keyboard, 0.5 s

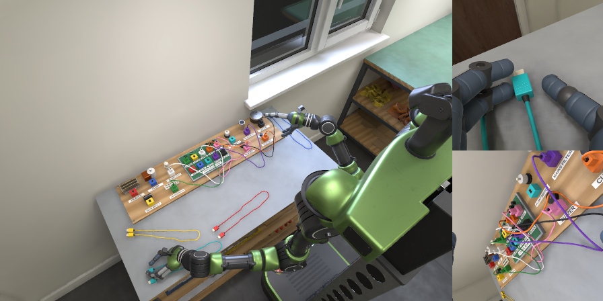R 217 969 892, -69 63 36, 64 76 -11, 126, tips 0 -75 146, 12 74 146, -12 74 146. L -319 1176 306, -88 42 -23, -13 24 96, 25, tips 0 22 145, 12 -21 147, -12 -20 146. Base. Camera 1995, -1 79 61, 100 2 0

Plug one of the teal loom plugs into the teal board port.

L> d1 s3 x1 thumb 0 -2 0 index 0 2 0 middle 0 1 0
